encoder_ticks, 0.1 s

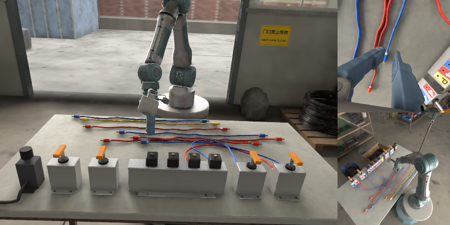R joints 24 16 126 20 26 40, 475 -154 858, 27 5 -96, 95 14 27, 22. Torso joints 62. Base. Camera 1417 -108 1369, -91 2 -40, 1 100 4
2317,2226,3484,2278,2344,2508,22,62,0,0,2048

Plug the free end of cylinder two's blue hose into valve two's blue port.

2343,2233,3494,2287,2324,2502,22,62,0,0,2048
